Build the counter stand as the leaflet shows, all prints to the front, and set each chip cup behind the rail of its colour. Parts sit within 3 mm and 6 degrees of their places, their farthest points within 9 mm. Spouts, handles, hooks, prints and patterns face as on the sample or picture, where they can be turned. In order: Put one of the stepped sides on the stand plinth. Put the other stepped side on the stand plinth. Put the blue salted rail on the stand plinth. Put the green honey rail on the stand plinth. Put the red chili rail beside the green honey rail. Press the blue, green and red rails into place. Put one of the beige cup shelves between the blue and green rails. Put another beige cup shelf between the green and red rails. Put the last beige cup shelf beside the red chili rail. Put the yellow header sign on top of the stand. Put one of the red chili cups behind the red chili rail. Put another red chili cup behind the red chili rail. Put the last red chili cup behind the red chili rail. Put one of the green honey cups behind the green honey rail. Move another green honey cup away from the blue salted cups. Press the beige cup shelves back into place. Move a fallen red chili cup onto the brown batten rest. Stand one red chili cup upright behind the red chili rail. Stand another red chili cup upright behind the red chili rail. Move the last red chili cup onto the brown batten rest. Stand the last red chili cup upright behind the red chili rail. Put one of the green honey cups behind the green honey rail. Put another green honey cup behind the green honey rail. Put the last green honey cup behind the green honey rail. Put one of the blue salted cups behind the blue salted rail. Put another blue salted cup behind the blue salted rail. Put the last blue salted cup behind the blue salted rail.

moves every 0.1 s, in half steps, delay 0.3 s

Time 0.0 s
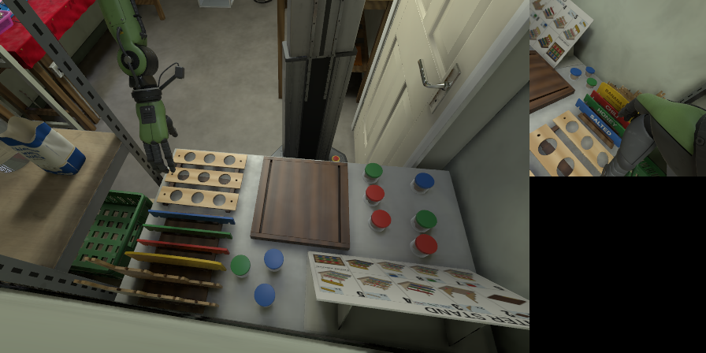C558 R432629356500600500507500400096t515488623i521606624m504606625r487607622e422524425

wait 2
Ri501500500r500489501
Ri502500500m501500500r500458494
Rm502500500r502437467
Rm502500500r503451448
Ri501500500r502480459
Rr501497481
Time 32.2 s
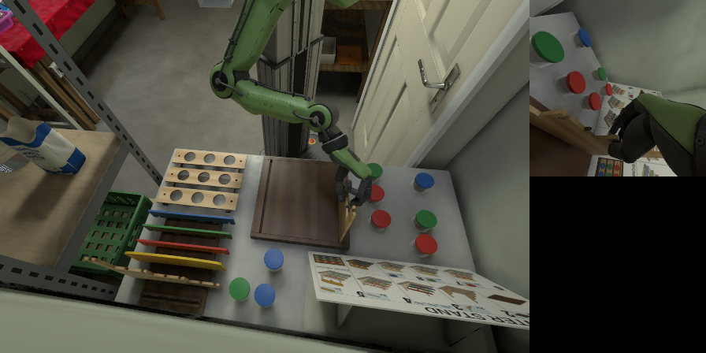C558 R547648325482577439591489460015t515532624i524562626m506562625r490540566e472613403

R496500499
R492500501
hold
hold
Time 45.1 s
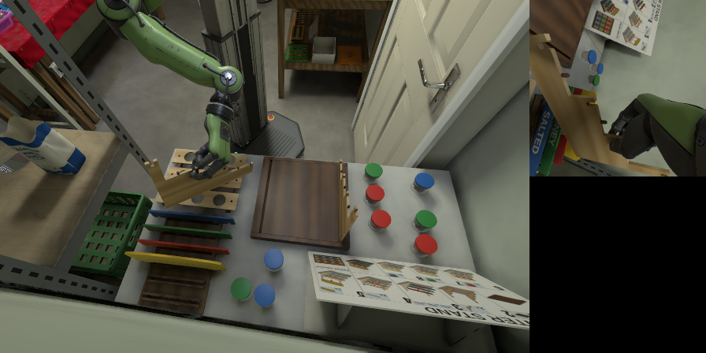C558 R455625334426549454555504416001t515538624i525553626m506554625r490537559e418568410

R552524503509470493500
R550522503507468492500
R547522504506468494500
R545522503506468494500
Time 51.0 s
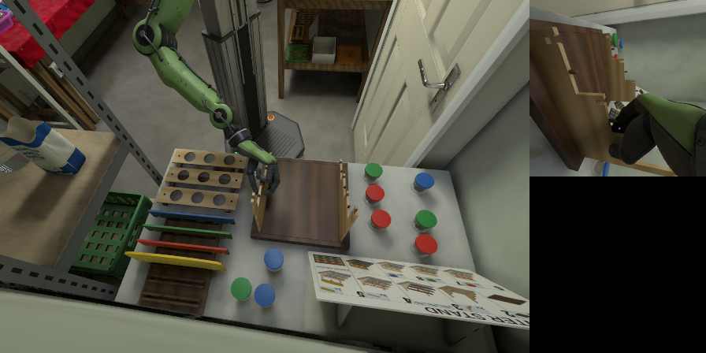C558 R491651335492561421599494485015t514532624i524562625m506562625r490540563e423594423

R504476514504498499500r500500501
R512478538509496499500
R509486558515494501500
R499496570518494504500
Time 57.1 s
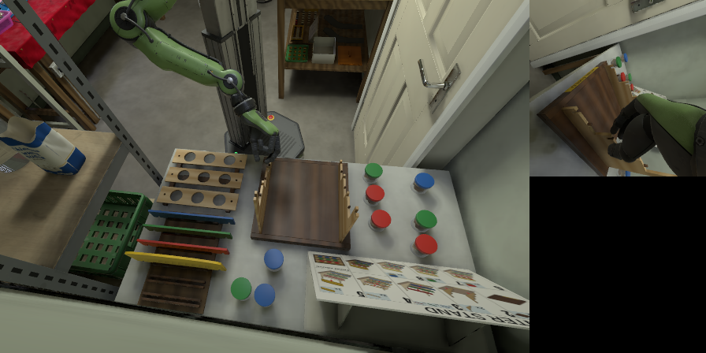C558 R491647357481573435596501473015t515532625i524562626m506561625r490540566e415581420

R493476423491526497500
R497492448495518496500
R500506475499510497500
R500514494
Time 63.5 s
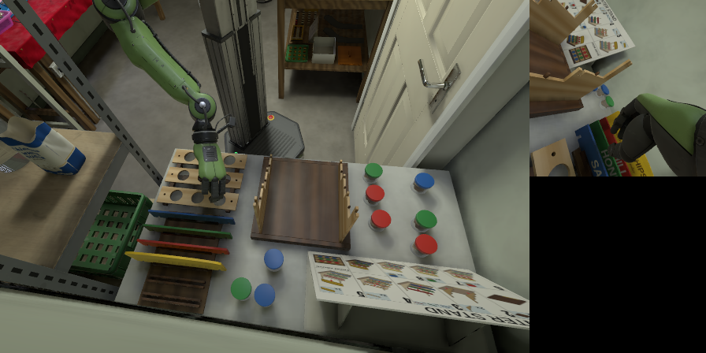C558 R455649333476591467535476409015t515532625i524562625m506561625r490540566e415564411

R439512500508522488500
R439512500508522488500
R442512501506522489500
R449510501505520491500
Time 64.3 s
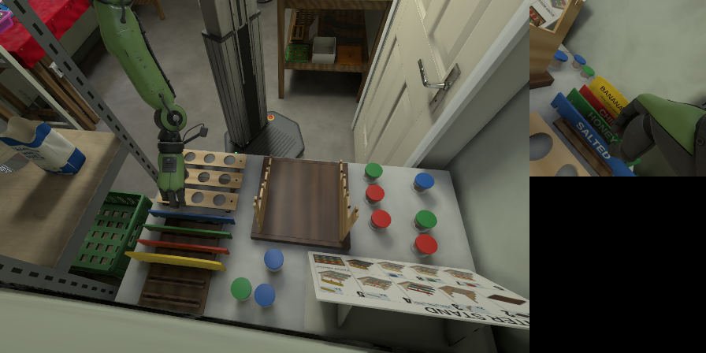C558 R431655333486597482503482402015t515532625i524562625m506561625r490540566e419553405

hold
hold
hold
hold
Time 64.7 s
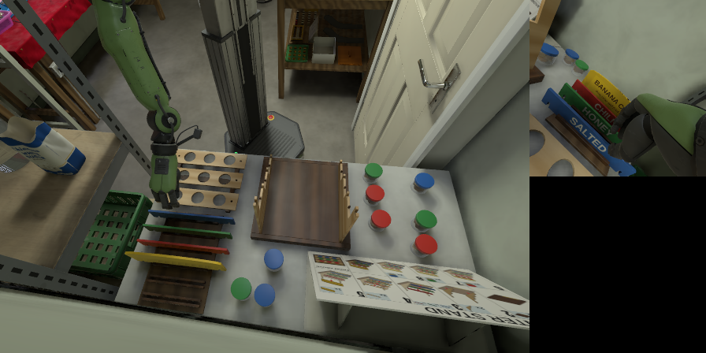C558 R429655333487598483499483401015t515532625i524562625m506561625r490540566e420552405

B504500504
B517500516
B533501531
R510500495 B544502542
R516502493 B544502542
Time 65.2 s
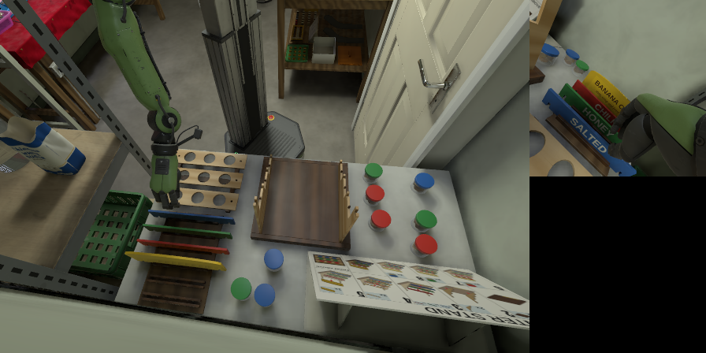C558 R432655331487598483501483401015t515532625i524562625m506561625r490540566e423552402

B534501532
B517500515
R484494510
hold
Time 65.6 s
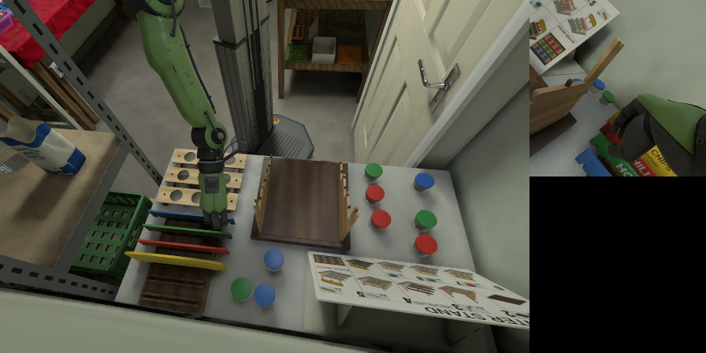C558 R471656316488598482512484402015t515532625i524562625m506561625r490540566e451552386

hold
hold
hold
hold
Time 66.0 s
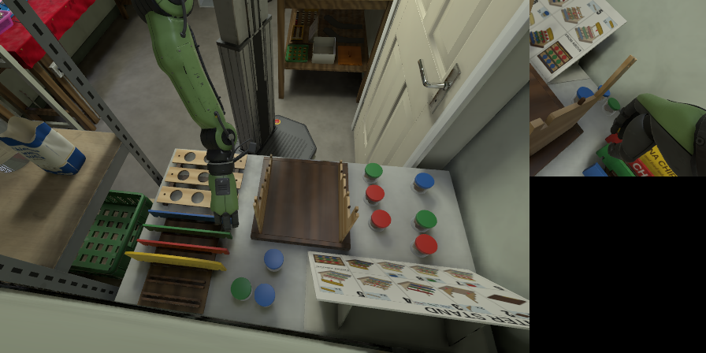C558 R469655317489598482512483402015t515532625i524562625m506561625r490540566e452552386

hold
R492502503502502496500
R486506502505502496500
R474514503510504489500
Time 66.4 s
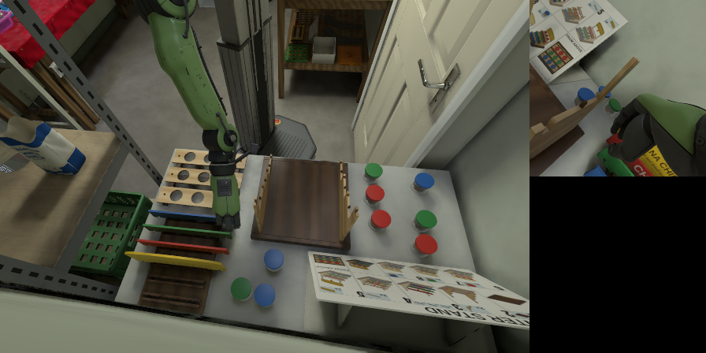C558 R470655316489598482512483402015t515532625i524562625m506561625r490540566e452552386

R462518505515504483500
R453518508518504478500
R448516509517504475500
R447516511515506474500
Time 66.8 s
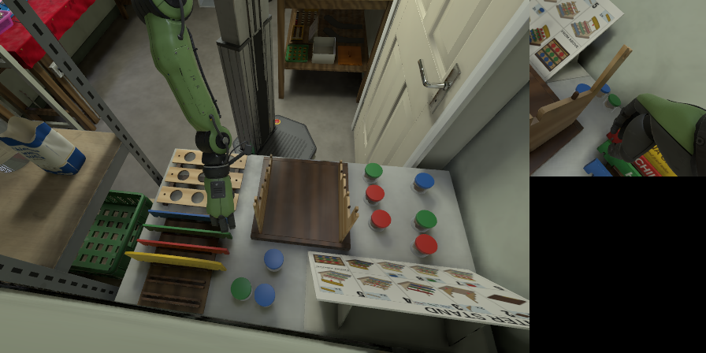C558 R466658317496599489509489401015t515532625i524562625m506561625r490540566e449554388

R446512513513506471500
R444510512511506470500
R443508516508508471500
R443506516506510470500
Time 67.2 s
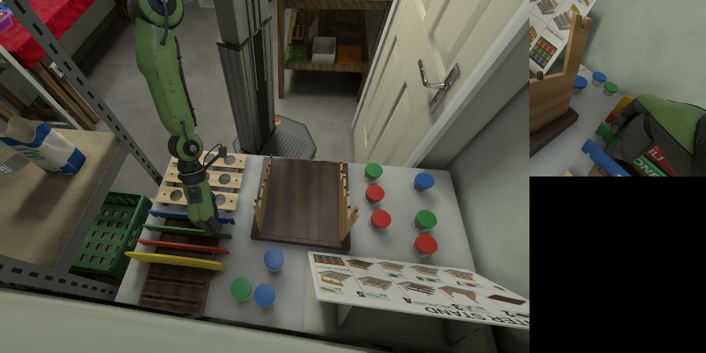C558 R456661320515599500504499400015t515532625i524562625m506561625r490540566e442561394

R444504517502510470500
R446504518498512470500
R451504518495512470500
R460502518494514472500
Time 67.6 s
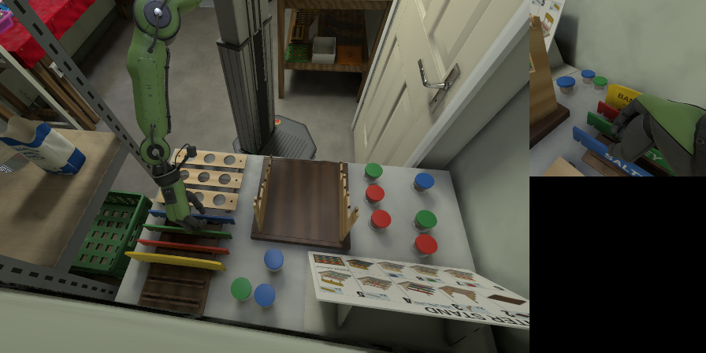C558 R444662323536593503498503400015t515532625i524562625m506561625r490540566e439572401

R470502514494512477500
R482500509495510484500
R491500504496506491500
R496500503
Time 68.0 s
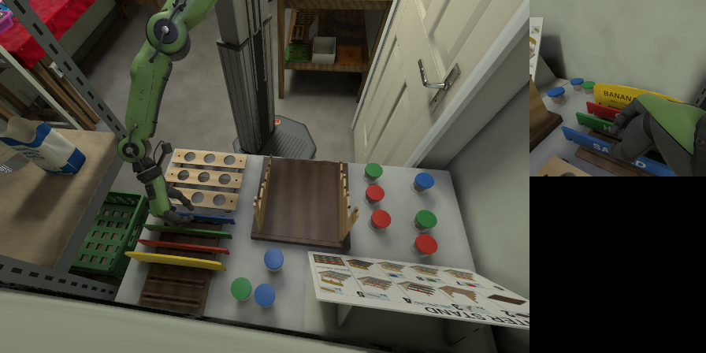C558 R436662326554584495490501401015t515532625i524562625m506561625r490540566e442584405

R499500502498502499500
hold
R500500500500500500500
hold
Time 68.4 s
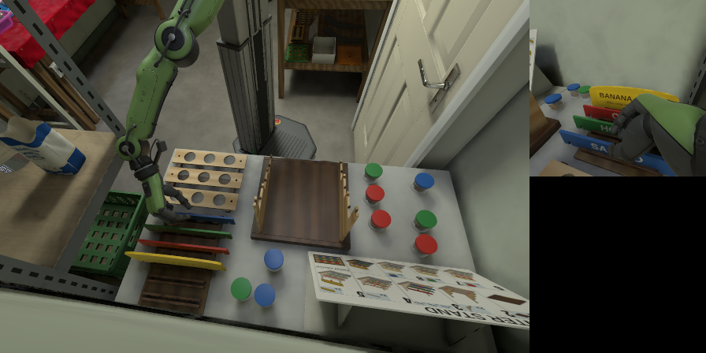C558 R435662327557582492487499401015t515532625i524562625m506561625r490540566e444587405

hold
R504504500501500503500
R507512499500500504500
R507518499500500509500
R504520500501500512500
R503518499503500513500
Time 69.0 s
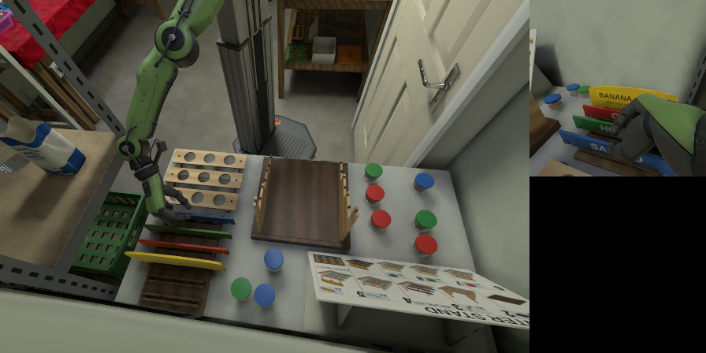C558 R436663327556582492487499401015t515532625i524562625m506561625r490540566e443586405

R503514499503500513500
R502512501501500512500
R502510501502500510500
R500508500501500507500
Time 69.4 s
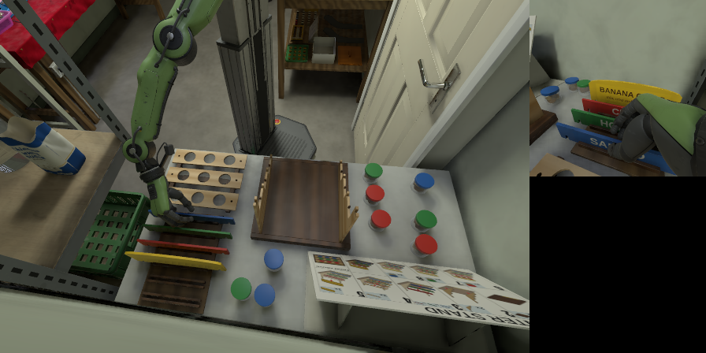C558 R436667326550587493487499401015t515532625i524562625m506561625r490540566e441585406

R500504500501500507500
hold
hold
hold
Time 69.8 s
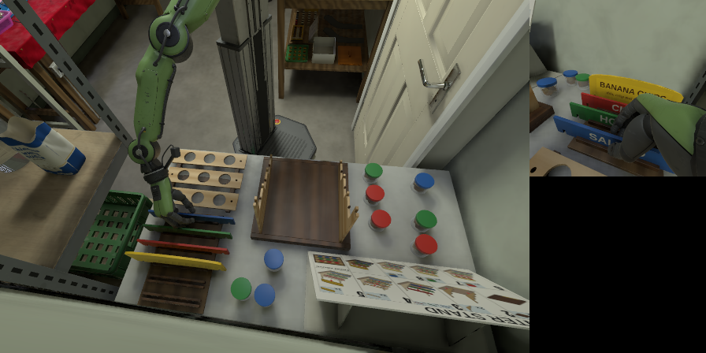C558 R436669326544590493487499401015t515532625i524562625m506561625r490540566e440584407

Rt500506499i500497500m500497500
Ri500496500m500496500
Rt500506500i500496500m500496500
Rt500504500i500496500m500496500
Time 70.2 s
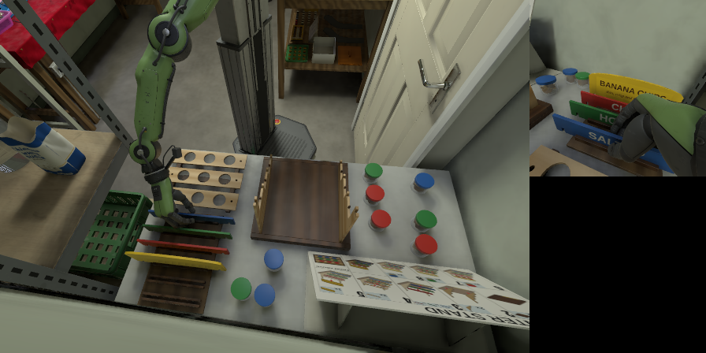C558 R436670326543590494487499401013t515533625i524561625m506561625r490540566e440583407

Rt500504500i500496500m500496500
Rt500499500i500495500m500501500
Rt500504499i500499500m500499500
Rt501511496i499497498m500496498r500500498
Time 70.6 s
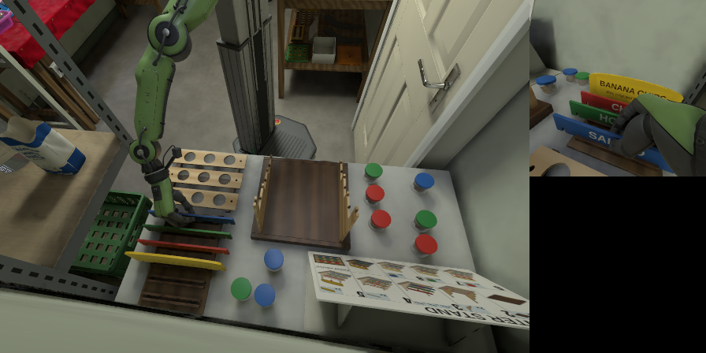C558 R436670326543590494487499401004t515538625i524557625m506556625r490540566e440583406

Rt502518493i498495497m499492496r500500497
Rt502517493i498492497r500500497
Rr500500497
Rr500500497
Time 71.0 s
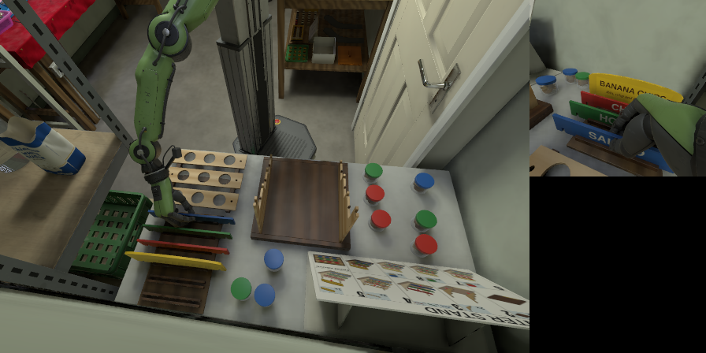C558 R436670326543590494487499401002t515540624i524556625m506556625r490541564e440583406

Rr500500497
Rr500500497
hold
Rt501515495r500497499
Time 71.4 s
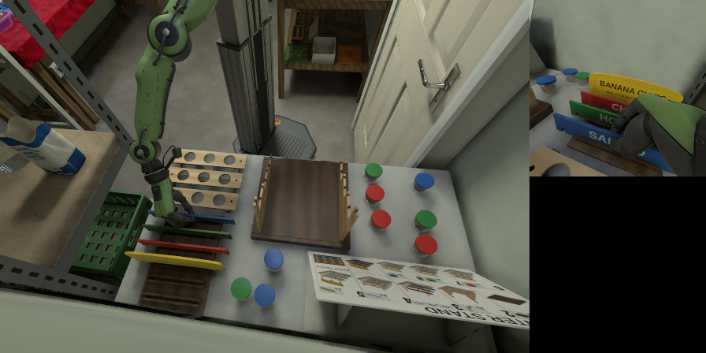C558 R436670326543590494487499401001t515540624i524556625m506556625r490541561e440583406

hold
hold
Rt502515494
hold
hold
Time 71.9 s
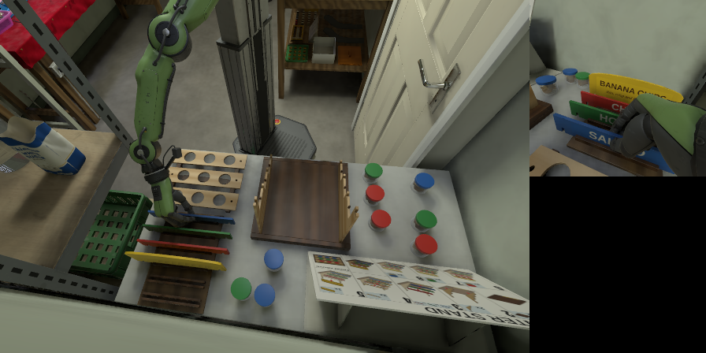C558 R436670326543590494487499401001t515540624i524556625m506556625r490538559e440583406

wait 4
R500496500499500497500
R498490499499500493500
R497486501500500491500
R497486501500500491500
R496484500500500491500
R496484500500500491500
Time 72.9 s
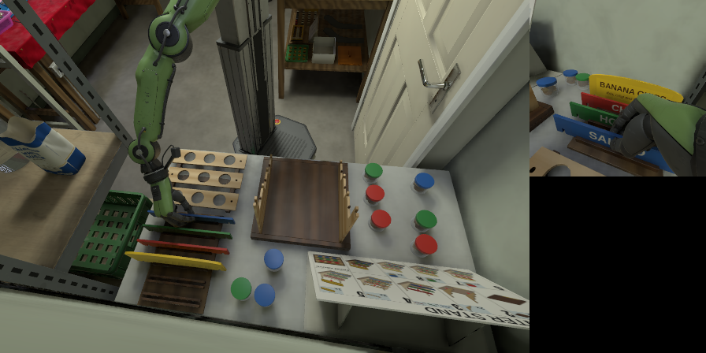C558 R436668326546589493487499401001t515540624i524556625m506556625r490538559e441584406

R496484500499500493500
R497486501499500493500
hold
hold
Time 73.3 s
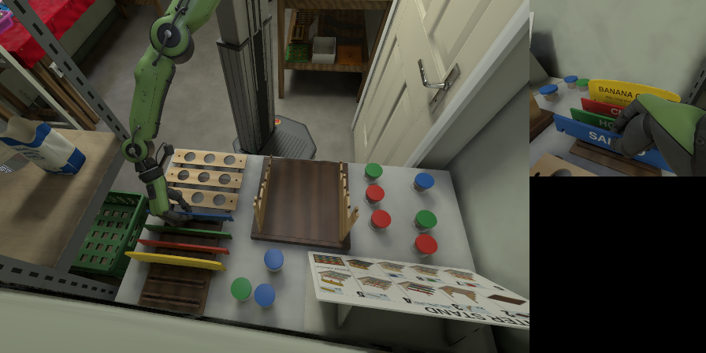C558 R435665326551586493487500401001t515540624i524556625m506556625r490538559e442585406

hold
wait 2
R506488492499496502500
R514476480498494504500
R525458463497490505500
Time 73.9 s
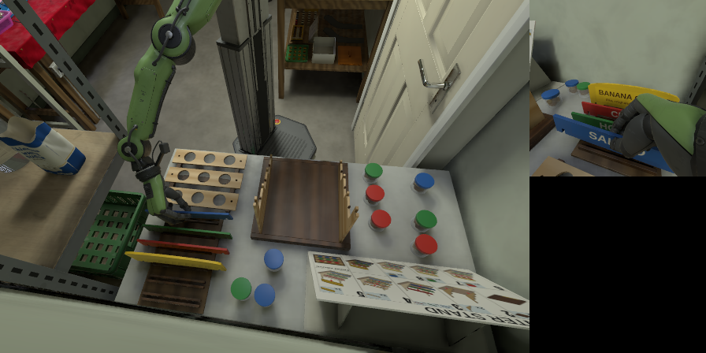C558 R435664326553584493487500401001t515540624i524556625m506556625r490538559e442585406

R535446453497486510500
R546438445497486510500
R553438444495488509500
R558438447496488507500
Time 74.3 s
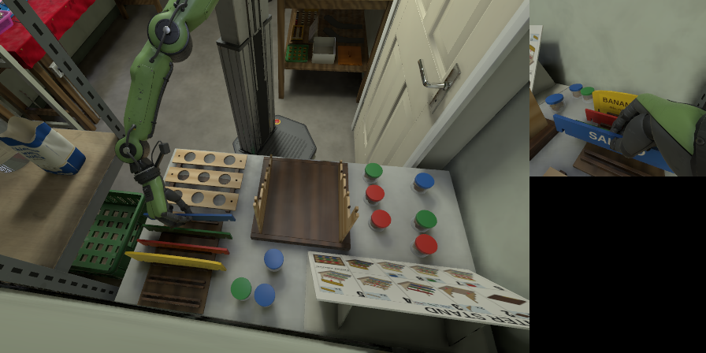C558 R440656320550586496494498400001t515540624i524556625m506556625r490538559e441578402

R566442450497490505500
R572446456497490505500
R577452463496490503500
R582456470497488501500
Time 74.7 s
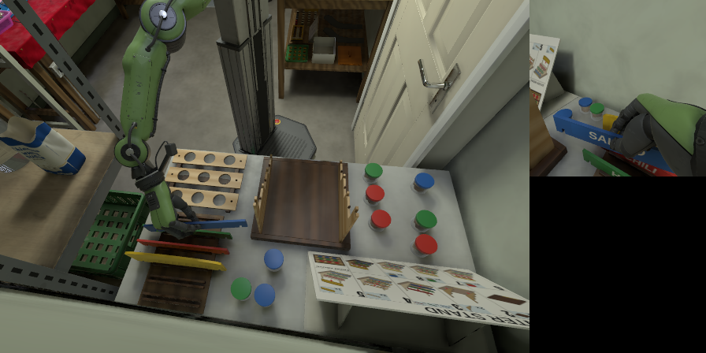C558 R452644309545589498503496400001t515540624i524556625m506556625r490538559e444568395

R589462476497488501500
R591468484497490501500
R594472492498490499500
R595478499499490497500
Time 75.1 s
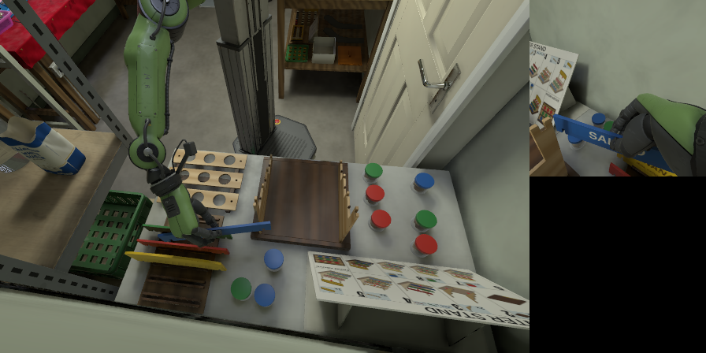C558 R469635302544590499511494401001t515540624i524556625m506556625r490538559e448559389

R598482505497490496500
R597492513498492495500
R596494522498492495500
R592500531498494495500
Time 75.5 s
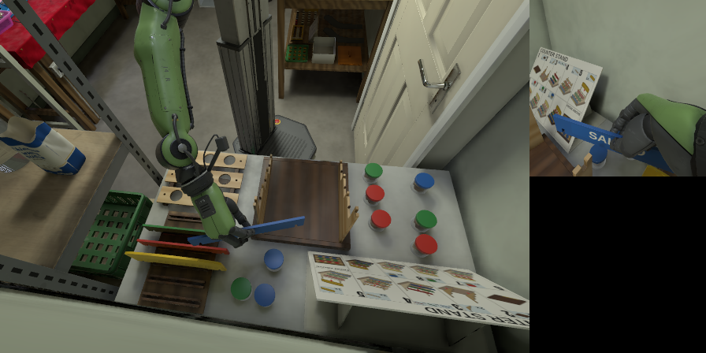C558 R489631301545589502518493402001t515540624i524556625m506556625r490538559e453553386

R591504537498496495500
R587508544497498496500
R582508551496500495500
R576510554495502497500
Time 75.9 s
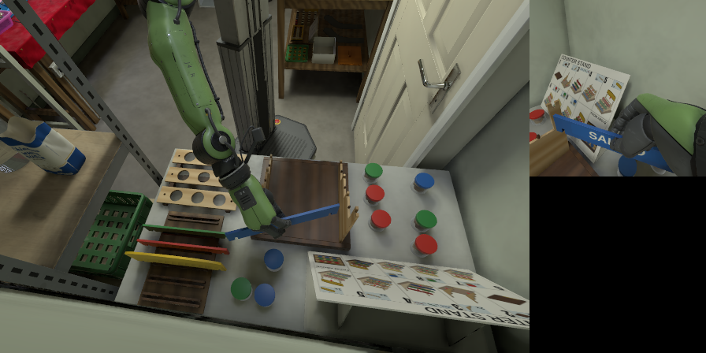C558 R508630307548588503521491403001t515540624i524556625m506556625r490538559e455551384

R567508559495504497500
R557506560494506499500
R548506560494508499500
R543504562494508499500
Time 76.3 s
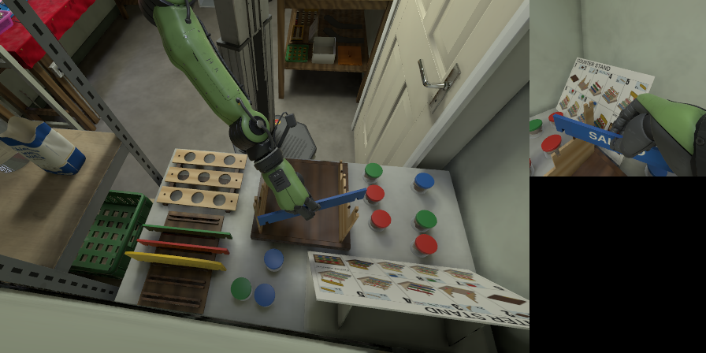C558 R524632318550587499520487403001t515540624i524556625m506556625r490538559e454551385

R537500564496508500500
R530498565496510500500
R527494565496512500500
R523492570496512500500
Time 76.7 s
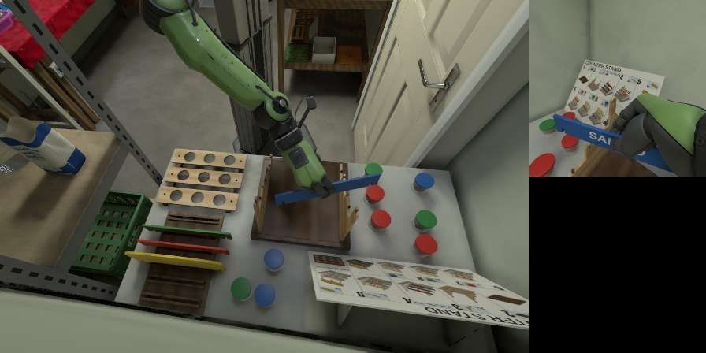C558 R533633330549587492514483402001t515540624i524556625m506556625r490538559e452555386

R520490571498512499500
R517488572499512497500
R515488573501512498500
R511486571501514498500
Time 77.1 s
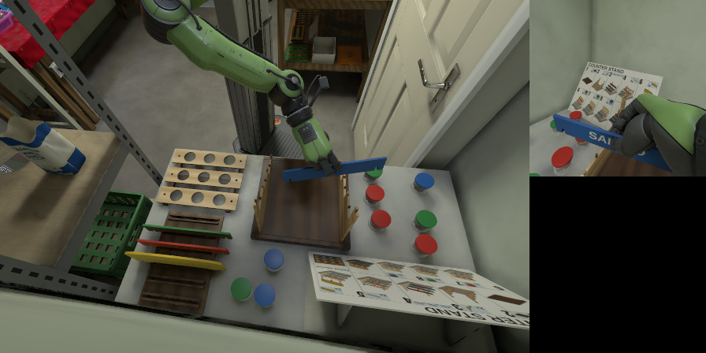C558 R538632344549586485506480402001t515540624i524556625m506556625r490538559e449562389

R508486567503514499500
R507488553503510499500
R504492536503506499500
R503496517
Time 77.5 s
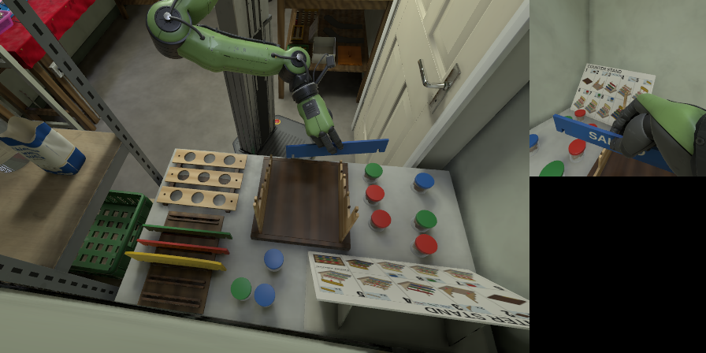C558 R541629359548586481496481402001t515540624i524556625m506556625r490538559e447576396

hold
hold
hold
hold
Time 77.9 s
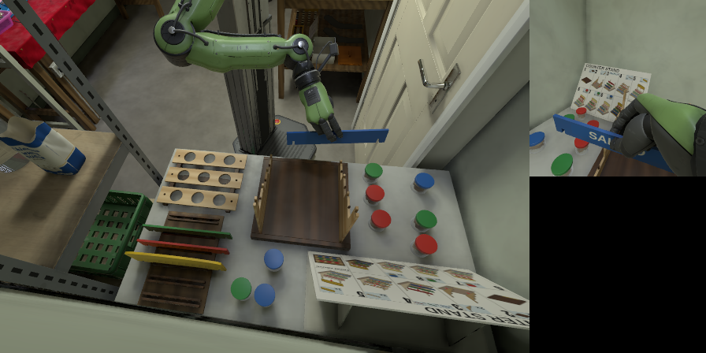C558 R542628363547586481493482402001t515540624i524556625m506556625r490538559e447581399

B498500495
B494500483
B490500470
R495498502 B489500466
B493500476
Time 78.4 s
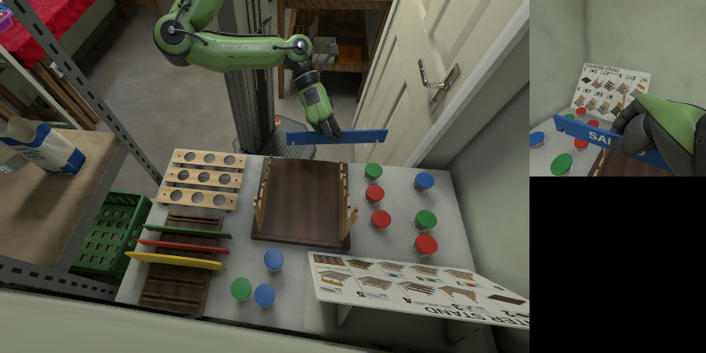C558 R539628363547586481492483402001t515540624i524556625m506556625r490538559e444581400

hold
R507502499
hold
hold
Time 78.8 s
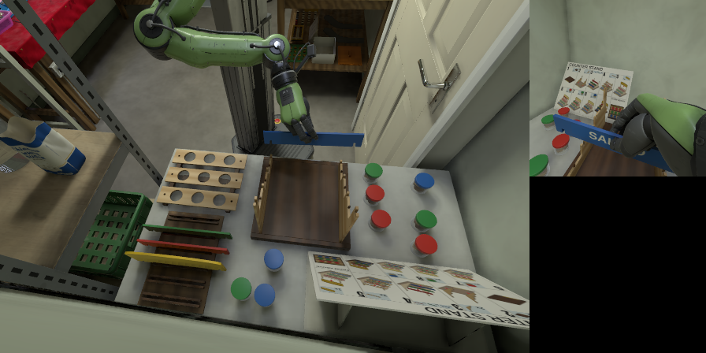C558 R525627363546586477485482403001t515540624i524556625m506556625r490538559e434580406

hold
hold
hold
hold
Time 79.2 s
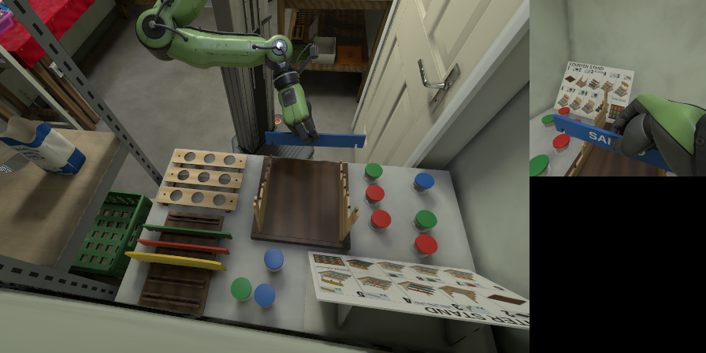C558 R526628363546586477485483403001t515540624i524556625m506556625r490538559e435580405

hold
hold
R499502502
R500512500e500512500
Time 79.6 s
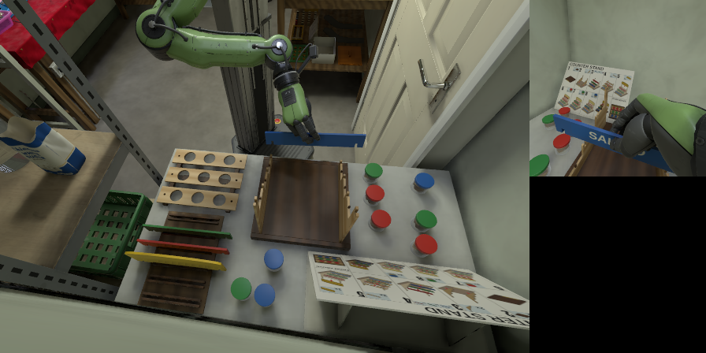C558 R527628363546586478485483403001t515540624i524556625m506556625r490538559e435580405

R500528500e501528498
R500544500e500544500
R499554502e500556504
R499554502e500556504
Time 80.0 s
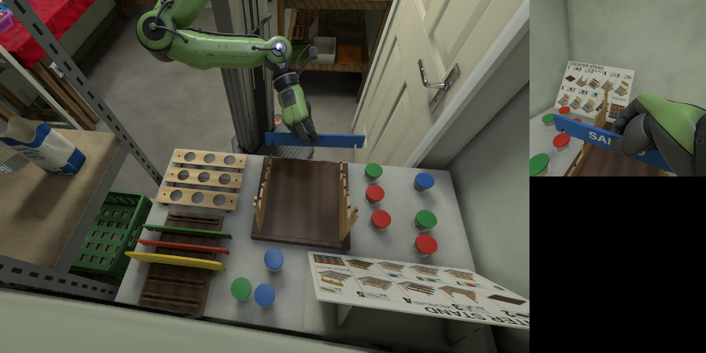C558 R527630363546586477485482403001t515540624i524556625m506556625r490538559e435583405

R502544501e500544500
R502530501e500528494
hold
hold
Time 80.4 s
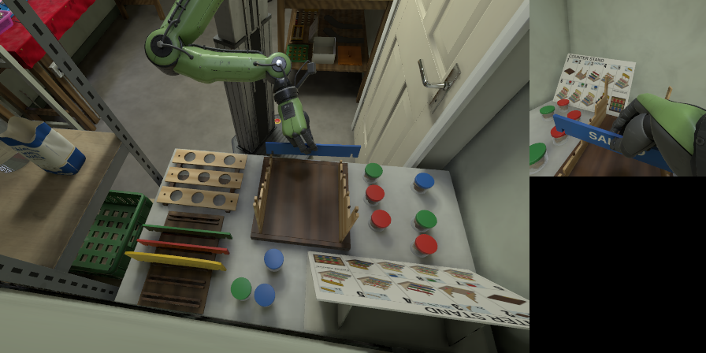C558 R527641363546586478485483403001t515540624i524556625m506556625r490538559e435594406

hold
hold
hold
R497512507504500502500
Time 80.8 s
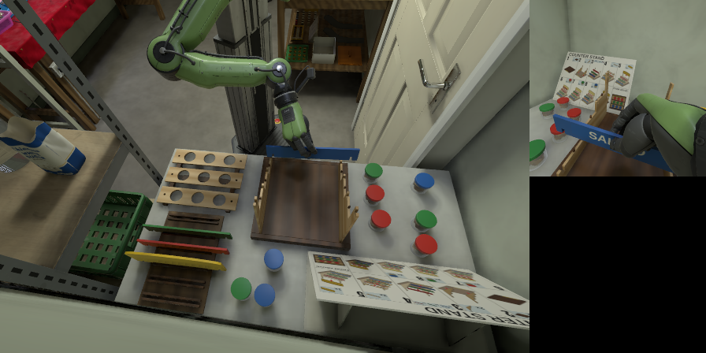C558 R527643363546586477485482403001t515540624i524556625m506556625r490538559e435595405

R493524517506500502500
R490540529509502504500
R491550533511502505500
R493548527512502503500
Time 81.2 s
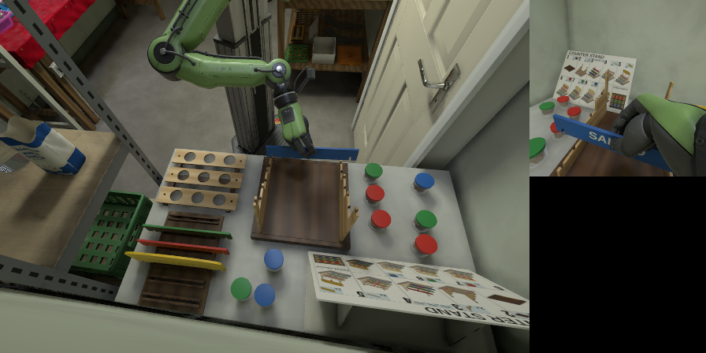C558 R526645364545587479485484402001t515540624i524556625m506556625r490538559e435597407

R496536516508500501500
R499520508
hold
hold
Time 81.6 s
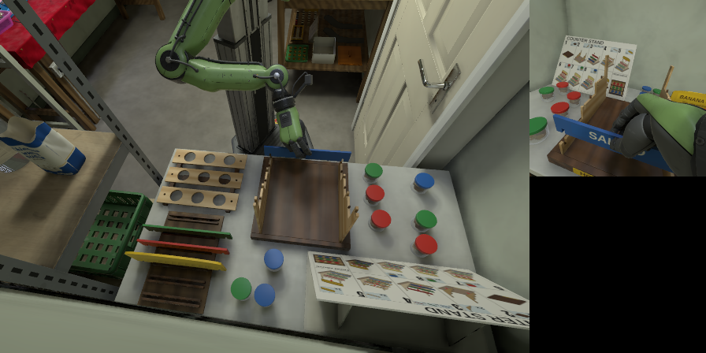C558 R525654370543589485484491402001t515540624i524556625m506556625r490538559e434607415

R500500500
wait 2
R502504501
R502508501502500501500
R503514499
R503516499502500501500
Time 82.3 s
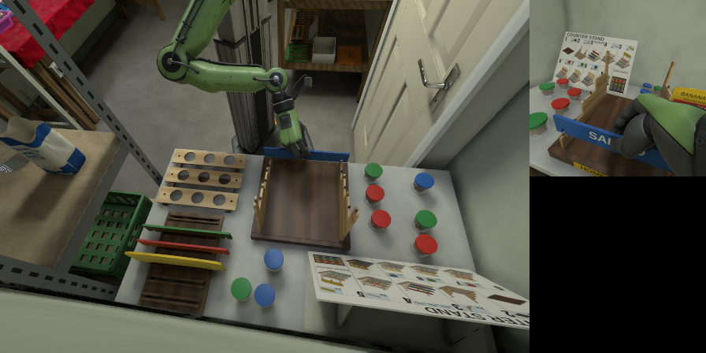C558 R524655370543589486485492402001t515540624i524556625m506556625r490538559e435608416

R502516501503500499500
R500516500503500499500
R498514499
R498512499502500501500
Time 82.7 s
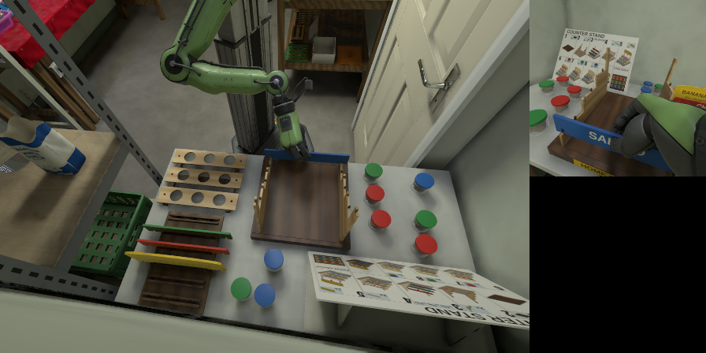C558 R525658370543589487485493401001t515540624i524556625m506556625r490538559e436611418

R498508499
hold
hold
hold
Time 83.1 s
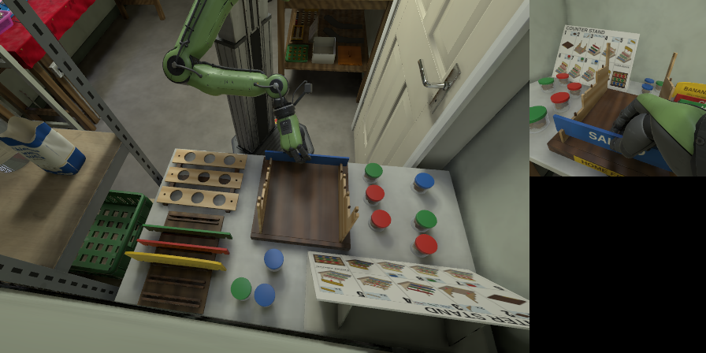C558 R525661370543589488485494401001t515540624i524556625m506556625r490538559e436613419

hold
Rt501514495m500494497r500503506
Rt504529486i497485494m500487493r500503504
R498504499t506540475i495478489m499481488r500502500
R496510500502502501500m498481489
R496514500r500500497
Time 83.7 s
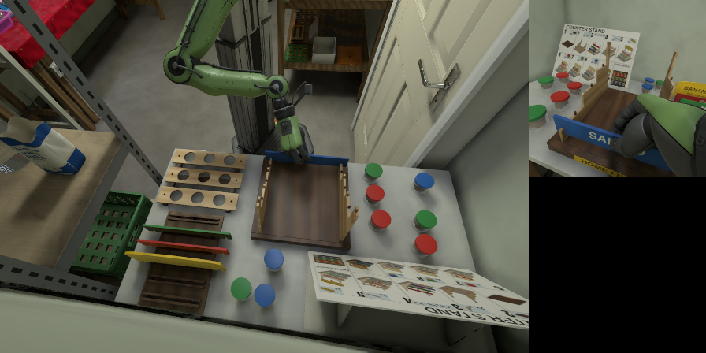C558 R525661370543589488485494401001t515540624i524556625m506556625r490539562e436613419

R494516500503500499500t505539476r500501497
R494516500
R494514500503500499500
Rr500501498
